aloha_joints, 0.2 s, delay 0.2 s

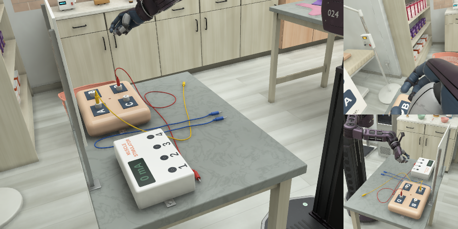R joints 79 73 -86 94 27 -63 148, 586 -479 299, 79 3 -61, 2 -100 -2, 13, tips 15 21 90, 14 58 92, 6 37 62, -8 34 55, -18 33 50. Torso joints 744. Base. Camera 879 560 582, -36 -79 -49, -89 46 -9
[1.370, 1.281, -1.500, 1.636, 0.466, -1.093, 2.575, 0.17, 0.015, 0.021, 0.090, 0.014, 0.058, 0.092, 0.006, 0.037, 0.062, -0.008, 0.034, 0.055, -0.018, 0.033, 0.050, 0.744, 0.000, 0.000, 0.000]

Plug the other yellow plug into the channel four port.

[1.398, 1.372, -1.520, 1.656, 0.669, -1.052, 2.190, 0.17, 0.014, 0.021, 0.090, 0.015, 0.058, 0.091, 0.006, 0.037, 0.062, -0.008, 0.034, 0.055, -0.017, 0.033, 0.049, 0.744, 0.000, 0.000, 0.000]
